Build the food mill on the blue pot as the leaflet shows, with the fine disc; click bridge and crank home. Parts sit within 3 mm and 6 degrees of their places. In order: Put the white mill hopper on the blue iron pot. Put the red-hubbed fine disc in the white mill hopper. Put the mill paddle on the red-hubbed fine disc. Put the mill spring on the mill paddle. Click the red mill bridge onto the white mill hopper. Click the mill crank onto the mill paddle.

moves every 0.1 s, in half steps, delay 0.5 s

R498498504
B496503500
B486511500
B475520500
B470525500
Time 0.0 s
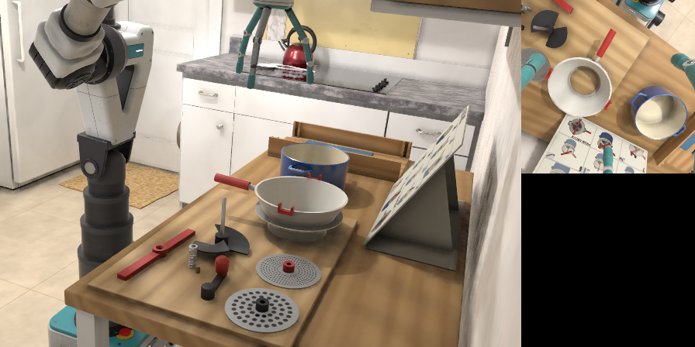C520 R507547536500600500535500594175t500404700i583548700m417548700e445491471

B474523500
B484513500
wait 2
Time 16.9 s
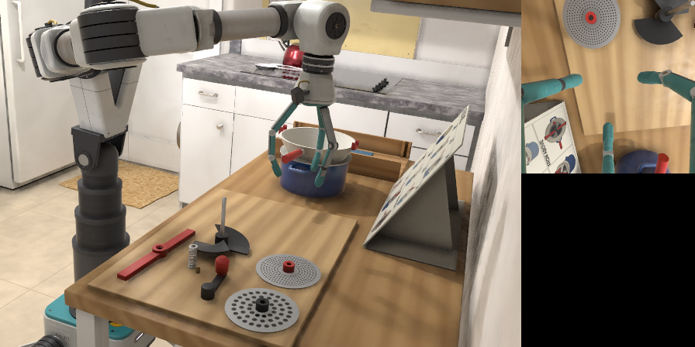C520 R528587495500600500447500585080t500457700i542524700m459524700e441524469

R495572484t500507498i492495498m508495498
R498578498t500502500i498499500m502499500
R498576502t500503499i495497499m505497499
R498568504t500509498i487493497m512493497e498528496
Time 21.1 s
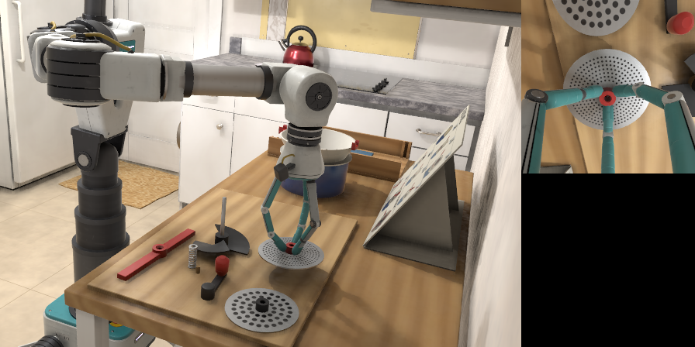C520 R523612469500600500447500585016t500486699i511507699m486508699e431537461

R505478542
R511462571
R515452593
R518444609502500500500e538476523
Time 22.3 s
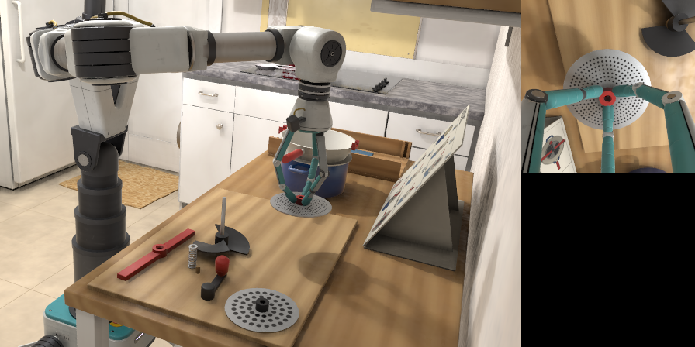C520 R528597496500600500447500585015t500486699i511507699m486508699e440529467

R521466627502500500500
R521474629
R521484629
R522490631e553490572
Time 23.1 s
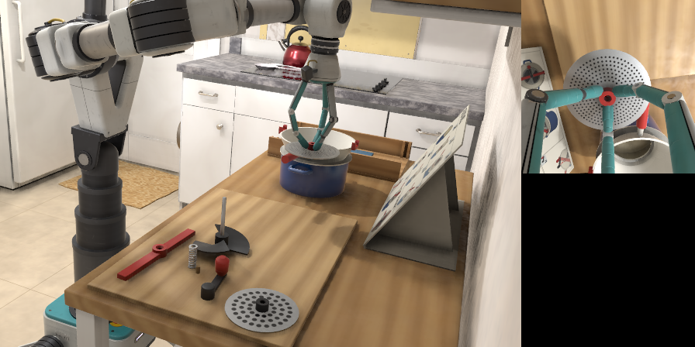C520 R536582537500600501447499585015t500486699i511507699m486508699e458519486

R522500631502500500500e547504597
R521506623e539506591
R518516609e536510588
R512526577
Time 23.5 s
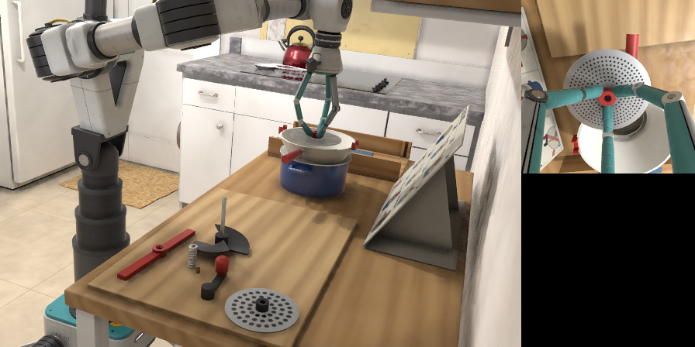C520 R540581559500600501447499585015t500486699i511507699m486507699e468517499

R505534544
R501524516
R498512506
hold
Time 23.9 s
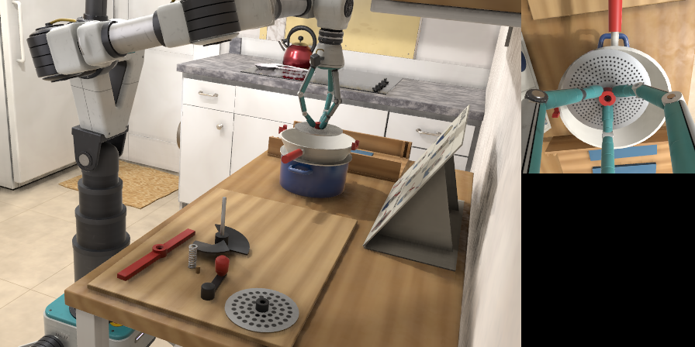C520 R544582581499600502447498585015t500486699i511507699m486507699e476516516

hold
hold
hold
hold
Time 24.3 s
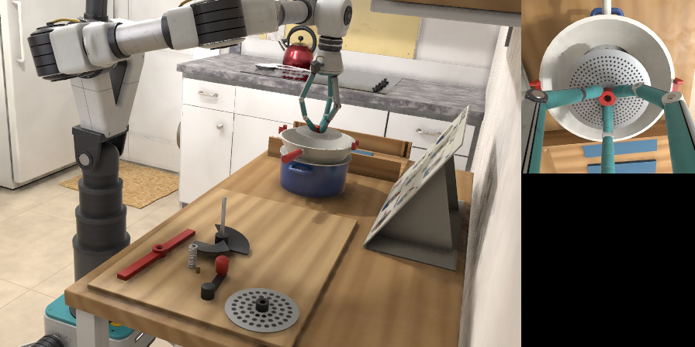C520 R546587589499600502447498585015t500486699i511507699m486507699e480519524

R498514502
R498534502498500500500
R498562502
R500578502e508538495
R498582504e508540495
R498572502e508538497
R498552502e506532498
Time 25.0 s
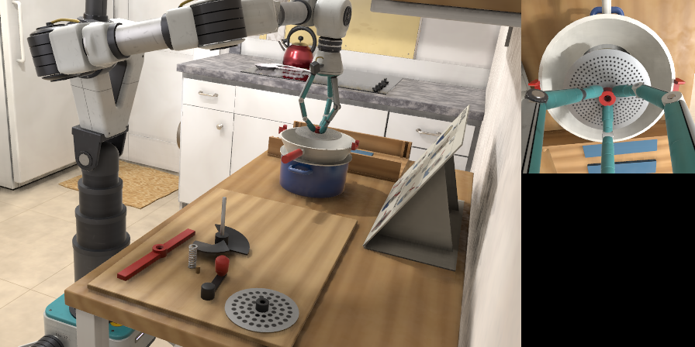C520 R546588589500600502447498585015t500486699i511507699m486507699e480520523

R498536502e506522502
R498526502e502516498
R498522502e502512500
hold
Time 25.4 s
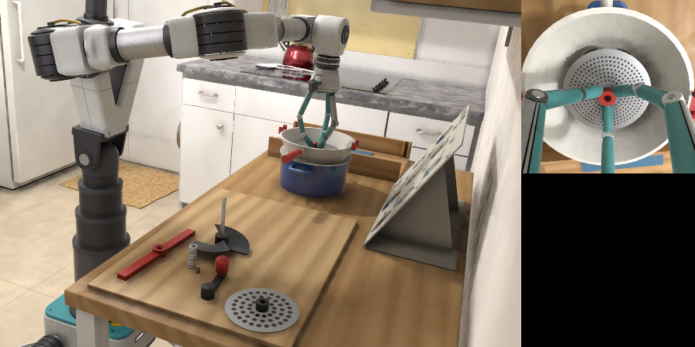C520 R546600589499600501447499585015t500486699i511507699m486507699e481525523

hold
hold
hold
R498498502t500507498i491494497m511493496
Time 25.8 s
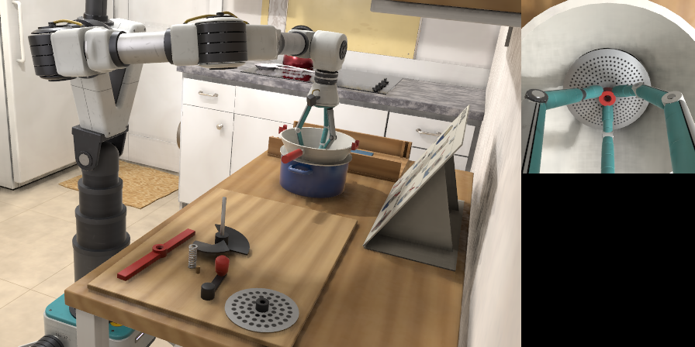C520 R546608589499600501447499585015t500486699i511507699m486507699e482529522

Rt500499500i500500501m500500501
Ri501500500m499500500
Rt500499500i501501500m499501500
Rt500499500i501501499m499501499
Rt500498499i502501499m498501499
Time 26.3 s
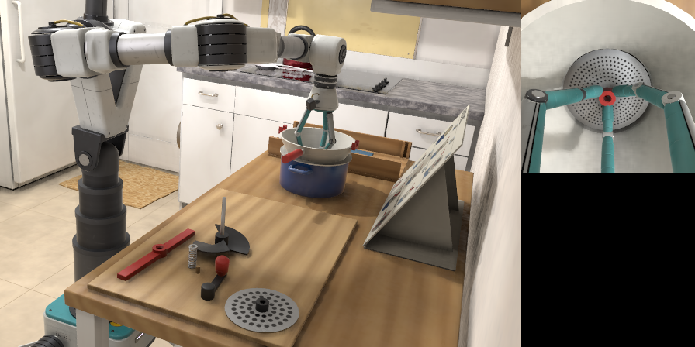C520 R546610589500600501447499585015t500486699i511507699m486507699e482530522

Rt500495500i506503500m496502500
Rm497502500
hold
hold
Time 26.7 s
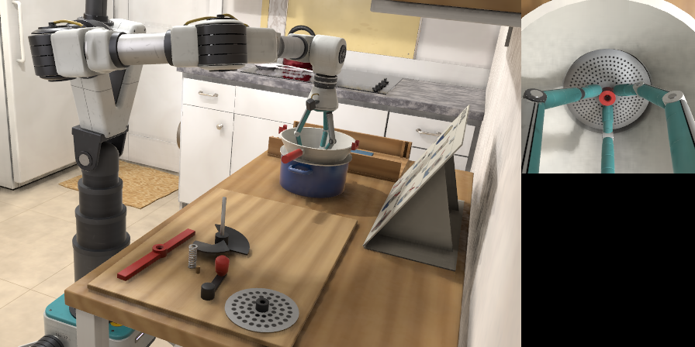C520 R546610589500600501447499585020t500483699i513508700m484509700e482530522

R498486502
R498466502
R498434502t500495500i504503499m496502500
R496400500500498500500i504503499
R489382487500496500500i504502500m497502500e486442495
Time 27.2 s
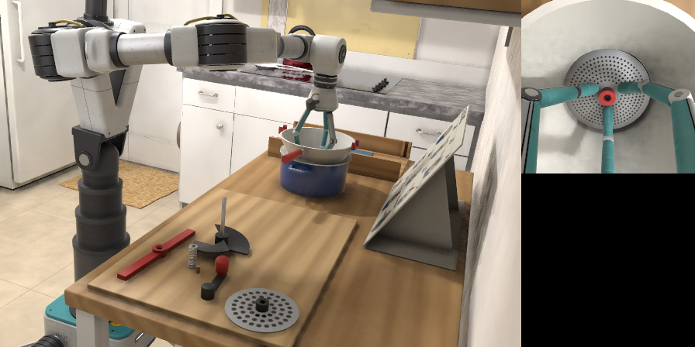C520 R546610589500600501447499585030t500479699i518511700m481511699e482530522

R480380467500494500500e478438478
R463404439498492500500e466450444
R449440409498492500500e460472415
R438474388e450490391
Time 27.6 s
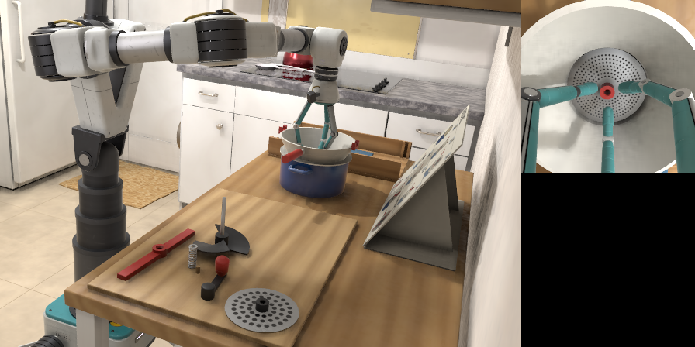C520 R546603589500600501447499585035t500476699i520512699m479512699e481528522

R433494379500494502500e441500384
R433498379500494502500e431502385
R431500381500492502500
R431500381
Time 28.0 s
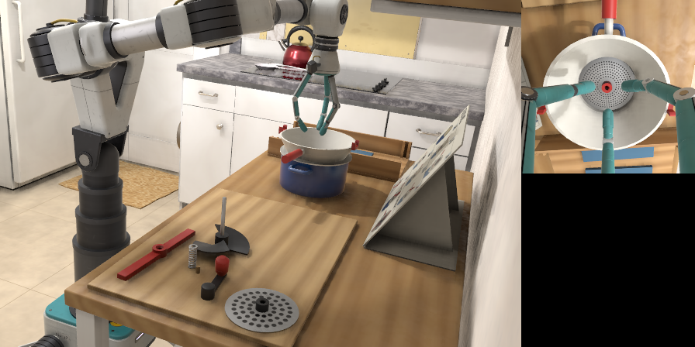C520 R542585582500600501444499583040t500474699i523513700m477513699e477518518

R431504381498494500500
R433506381498494500500e411516406
R433506381498494500500e410518414
R433506381498494502500e404516421
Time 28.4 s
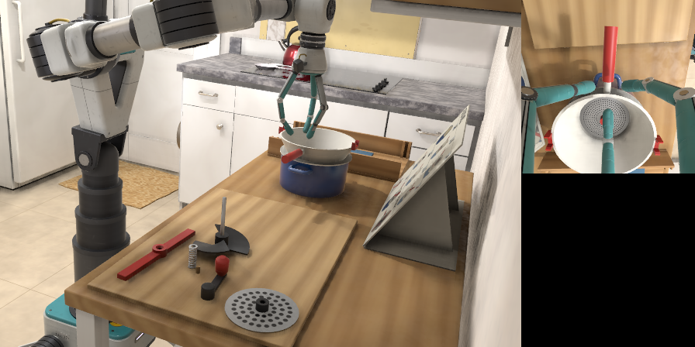C520 R531583561500600501441499581040t500474699i523513700m477513699e467516498

R433506381498494502500
R433508381498494502500
R433506381498494500500
R431506379498494500500e392526444
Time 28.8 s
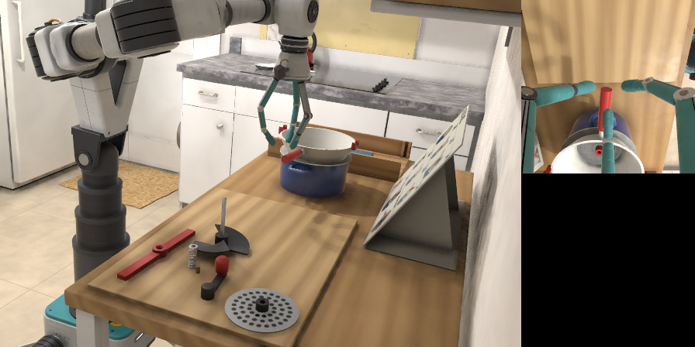C520 R519584540501600501438500579040t500474699i523513700m477513699e453519480

R431506379498494500500
R433510383498494502500
R436514386498494502500
R447520404
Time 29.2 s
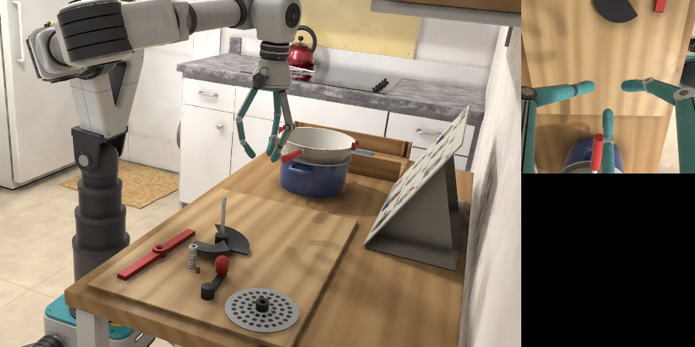C520 R508586518500600501435500576040t500474699i523513700m477513699e436522467

R463528435500496500500
R480526467
R491518491
hold
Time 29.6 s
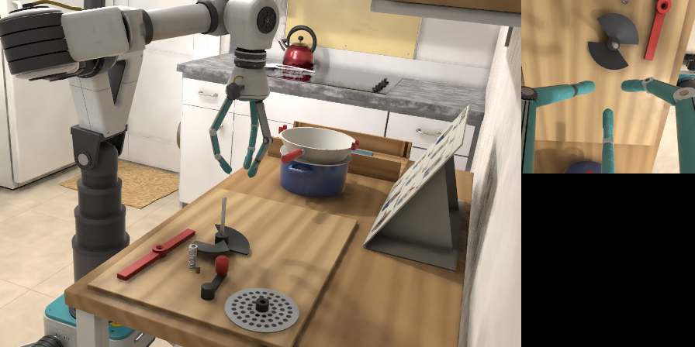C520 R496588497500600500433500574040t500474699i523513700m477513699e417527457

hold
hold
hold
R500510502
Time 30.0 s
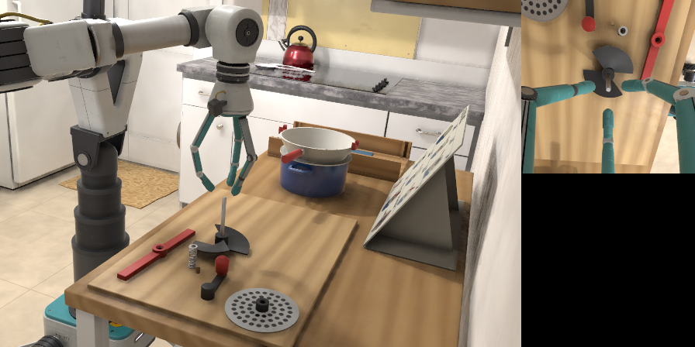C520 R490592485500600501431499572040t500474699i523513700m477513699e406532454

R500528502
R500554502e494516496
R500574502e492520497
R498588504
R498590502
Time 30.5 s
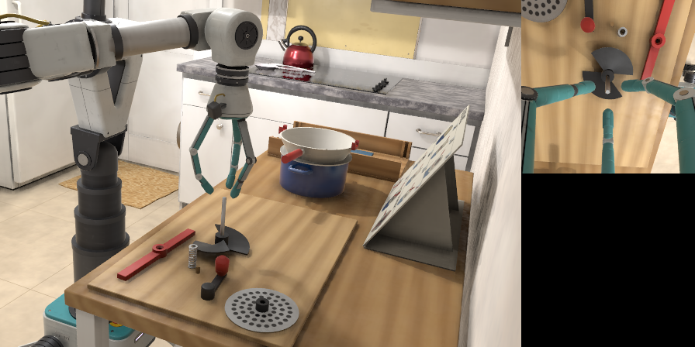C520 R490593485500600500431500572040t500474699i523513700m477513699e405533454

R498576502
R498556502
R498532502
R498520504
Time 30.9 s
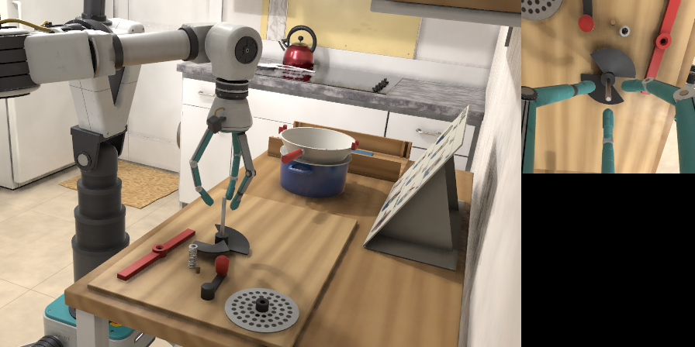C520 R490601485500600500431500572040t500474699i523513700m477513699e405535454

hold
hold
hold
Rt500502500i497499500m502499500
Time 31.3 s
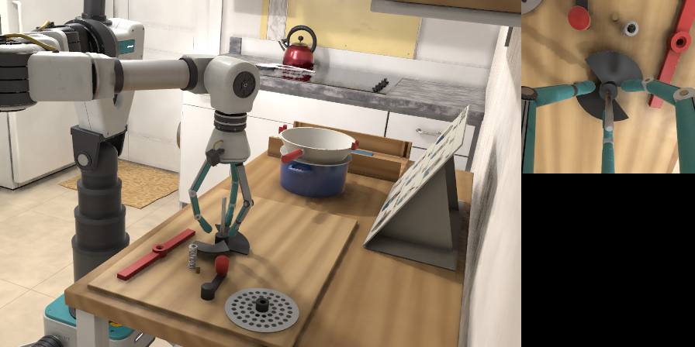C520 R491615485500600500431499572040t500474699i523513700m477513699e405539453

Rt500504500i495498500m504498500
hold
Rt500504500i496497500m504498500
Rt500504500i496497500m504498500
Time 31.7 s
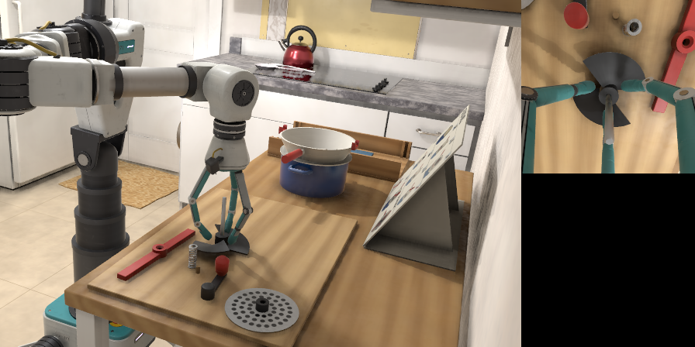C520 R491618485500600500431500572040t500474699i523513700m477513699e405541453

Rt500504500i496497500m504498500
Rt500504500i496498500m504498500
Rt500504500i500501500m500500501
R498498502t500501500i498499499m502499499
Rt500505498i490494496m510494496
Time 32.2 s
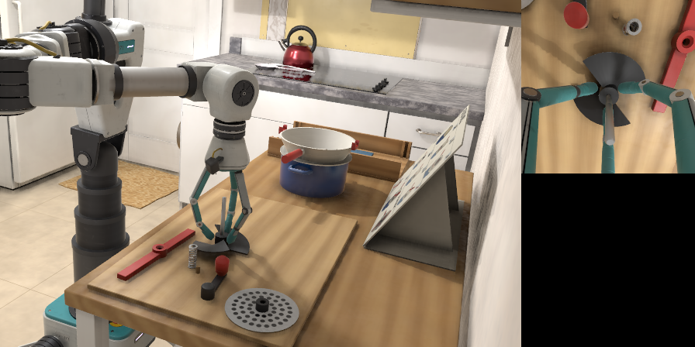C520 R491617486500600500431500572031t500478699i518511699m481511699e405541453

Rt500511496i481489493m518489493
Rt500515494i478487491m521488491
R498494502t500515495i479488492
R498484502m521489492
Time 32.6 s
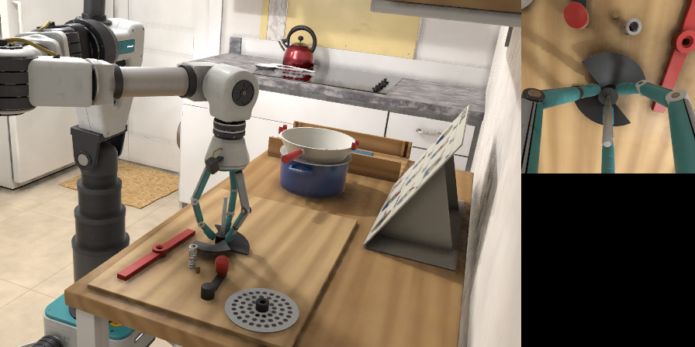C520 R490617486500600500431500572025t500482699i516509700m483510700e405541453

R500470502
R500452504m521488492
R500440504
R498440504
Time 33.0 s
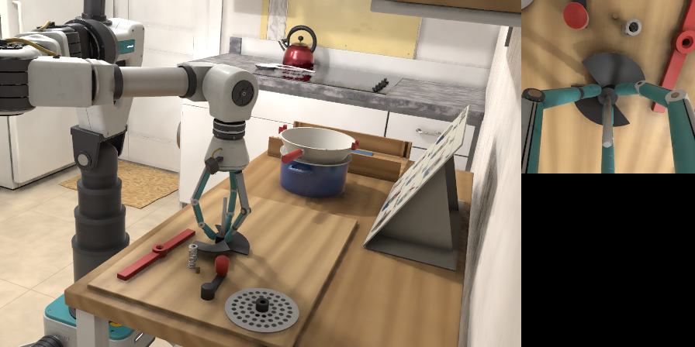C520 R490618485500600500431500572021t500483698i515508699m484509699e405541453

R498450502
R498468502
hold
hold
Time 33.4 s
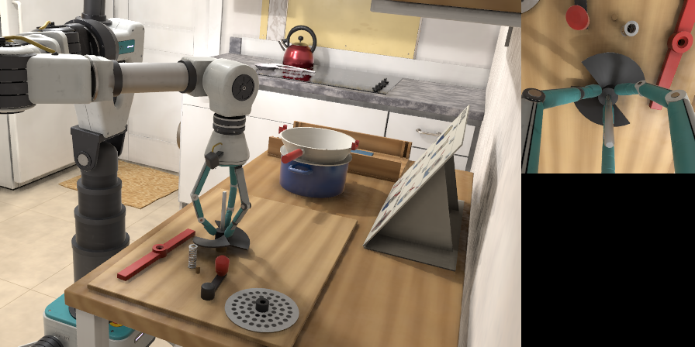C520 R490614485500600500431500572021t500484698i515508699m485509699e404540453

hold
R507486520498492500500e514490503
R519474539498484500500e529482506
R535458566500472500500e555476514
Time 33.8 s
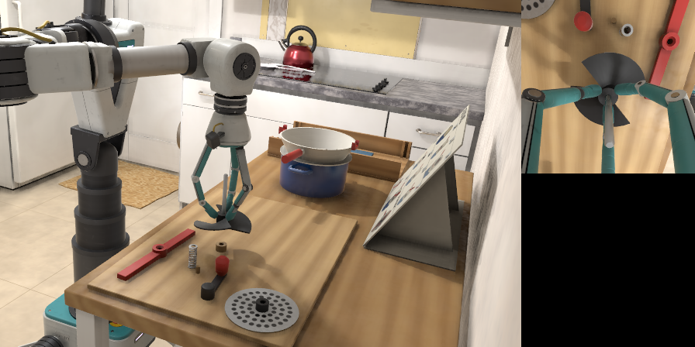C520 R490605485500600500431500572021t500484698i515508699m485509699e404537453

R546446587500464502500e576468519
R552436603500458502500i479489492e588464530
R556434608500456502500e591462535
R556432608500454500500e593464541
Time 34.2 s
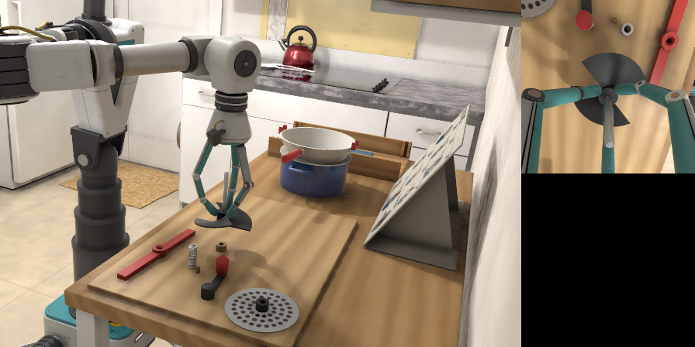C520 R491604487500600500430500571021t500484698i515508699m485509699e405537453

R556432608502454500500e592462547
R556434610502454500500e590460554
R558436612502454500500
R558448614500454500500
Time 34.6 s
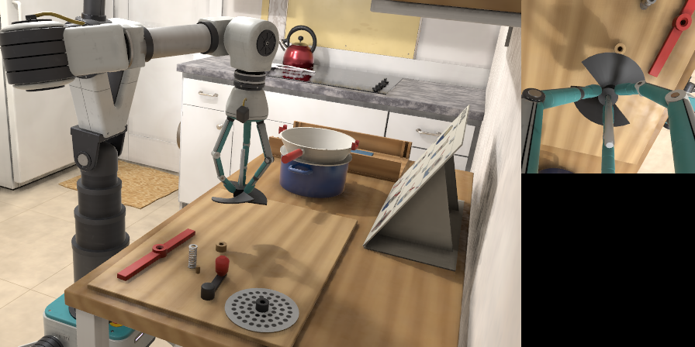C520 R499596501499600500416499554021t500484698i515508699m485509699e417531457

R561460618500454500500
R563474620502454500500e594488579
R563482622502454500500e588490584
R563488622502454500500e587490592
